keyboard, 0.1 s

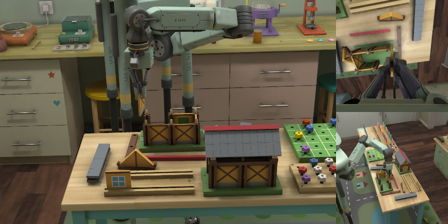R -108 627 1544, -1 100 -1, -99 -1 15, 5. Base. Camera 831, -1 41 91, 100 3 0

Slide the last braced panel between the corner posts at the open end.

> d4 f6 w11 q2 x5
